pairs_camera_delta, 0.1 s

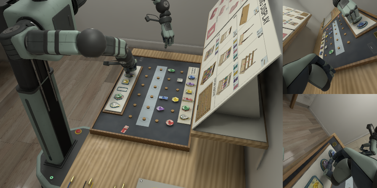R -57 -93 1290, 4 75 66, 22 -65 73, 0, tips 15 33 86, 17 42 87, 5 37 58, -8 34 52. L 128 -248 1391, 3 76 65, -28 -62 73, 0, tips 18 -37 68, 15 -40 104, 5 -37 63, -8 -34 56. Base. Camera 805, -3 -76 -65

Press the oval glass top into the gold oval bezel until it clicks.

R: position x=+0 y=+12 z=+6 rotation rx=-0.7 ry=-0.3 rz=+0.4 grip=+1 thumb thumb_x=+2 thumb_y=+13 thumb_z=-4 index index_x=+2 index_y=-11 index_z=-4 middle middle_x=+0 middle_y=+0 middle_z=-2 ring ring_x=+0 ring_y=+0 ring_z=-2 | L: position x=+2 y=+0 z=+1 rotation rx=+0.0 ry=-0.1 rz=+0.1 thumb thumb_x=+0 thumb_y=+0 thumb_z=+0 index index_x=+0 index_y=+0 index_z=+0 middle middle_x=+0 middle_y=+0 middle_z=+0 ring ring_x=+0 ring_y=+0 ring_z=+0 | base forward=+0 left=+0 turn_left=+0.0
